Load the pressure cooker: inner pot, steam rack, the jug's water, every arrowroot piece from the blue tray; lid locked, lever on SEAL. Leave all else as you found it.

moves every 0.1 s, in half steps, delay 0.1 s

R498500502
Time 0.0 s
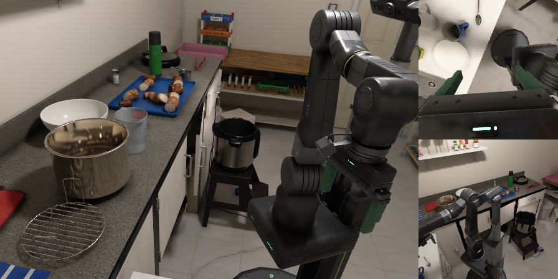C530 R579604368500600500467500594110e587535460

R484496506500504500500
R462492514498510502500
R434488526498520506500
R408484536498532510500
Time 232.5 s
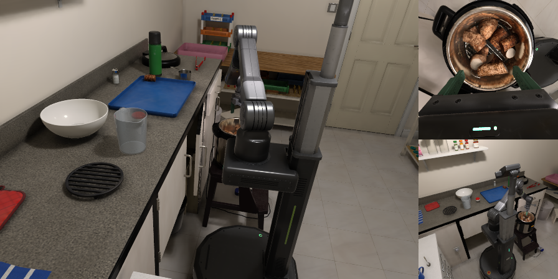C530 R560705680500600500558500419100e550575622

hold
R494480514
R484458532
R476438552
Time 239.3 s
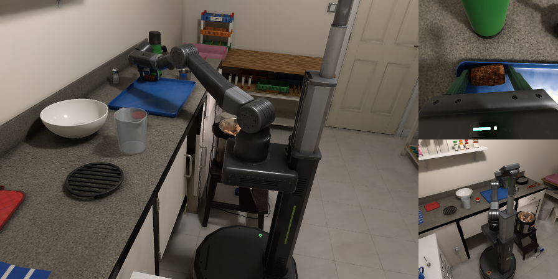C530 R425660696502586551600500495077e482594597

R502496498500500500497
hold
R504498498500500500497
hold
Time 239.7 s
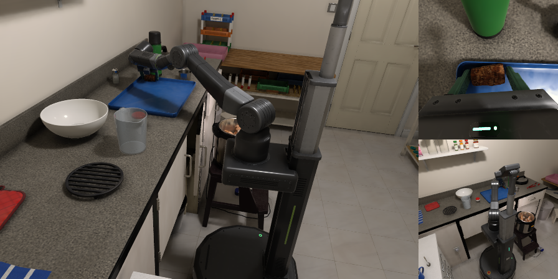C530 R425659696503586551600500495071e482595597

R502498498502500500497
hold
R502498496500500500497
hold
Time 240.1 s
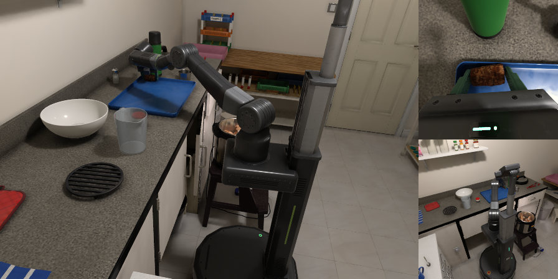C530 R425659696503586552600500495065e482594597

R502496498500500500497
hold
R502498498500500500497
R502498496
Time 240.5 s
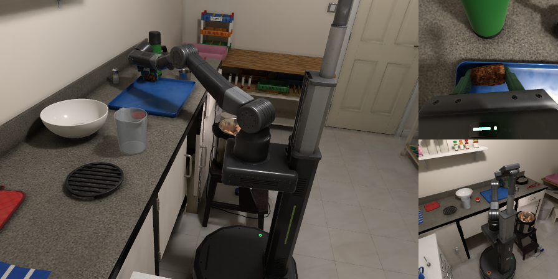C530 R425659696503586551600500495061e482595597

R502498496500500500497
hold
R502498498500500500497
hold
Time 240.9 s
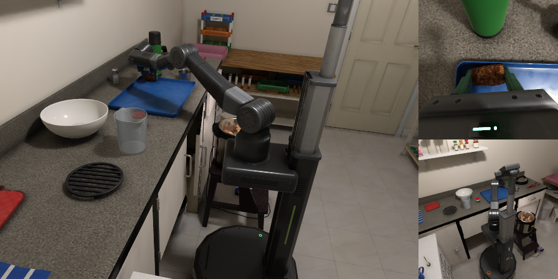C530 R425659696503586551600500495059e482595597

R502498498500500500497
R502494496
R502476492
R504454486
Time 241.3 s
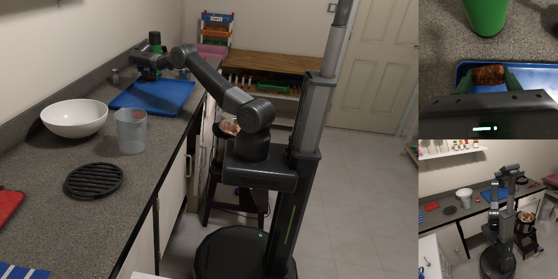C530 R425659696503586551600500495058e482594596

R518446482500504502500
R538450484498508502500
R574460488494514500500
R604468489492518500500
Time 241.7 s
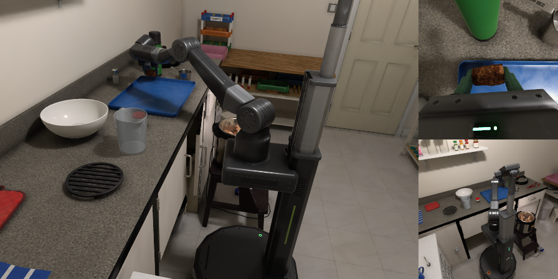C530 R431649693504587550600500491058e488581594

R624476491490522502500
R634486493488524502500
R636492495488526502500
R636494495488528504500
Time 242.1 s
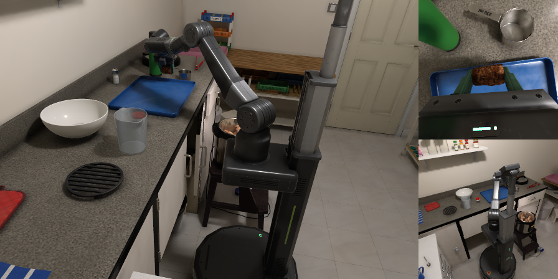C530 R459645692511590541596500474058e502565594

R634496493488528504500
R634500493488530504500
R634506491488530506500
R634514491488530506500
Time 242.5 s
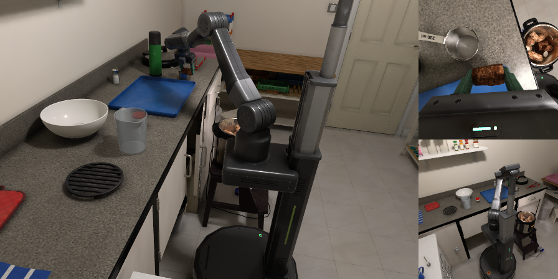C530 R488645692516594530588500453058e517557595

R630524491488532508500
R626536491488532508500
R620550491488532508500
R612564493490532510500
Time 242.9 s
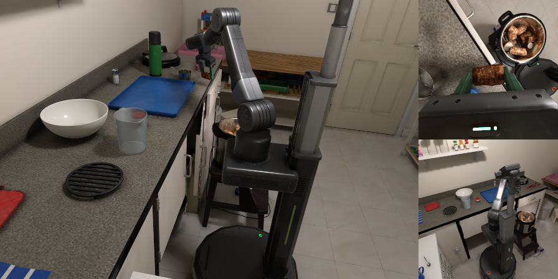C530 R517652690515597517574500433058e529555600

R600582498490532510500
R588592500492530510500
R576602500492528510500
R570608500494528510500
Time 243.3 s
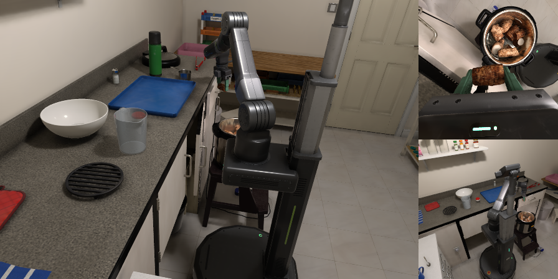C530 R538671690510599507556500417058e538563611

R564612504496526508500
R558614504496522508500
R552616502496520508500
R546616502498516508500
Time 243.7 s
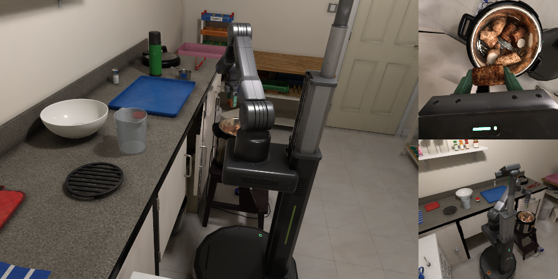C530 R552697691504600501540500408058e545578624

R532606502498512506500
R518594502500508504500
R508586500
R502580498500502500500
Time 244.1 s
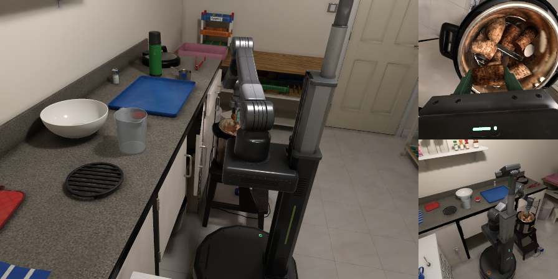C530 R558721692500600500532500405058e549595632

R498564498
R498546498
R500532498
R500526498502500500512
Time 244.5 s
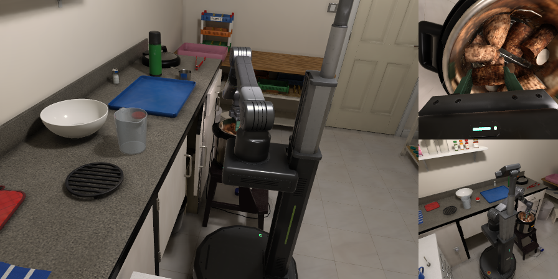C530 R558734692500600499531500405058e548604634

R500516498
hold
hold
R500494498
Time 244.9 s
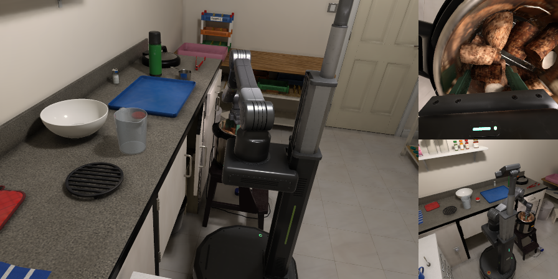C530 R558737692500600500531500405070e548606635

R500474498
R500450498500498500530
R502424494500492500500
R504404490500484500500
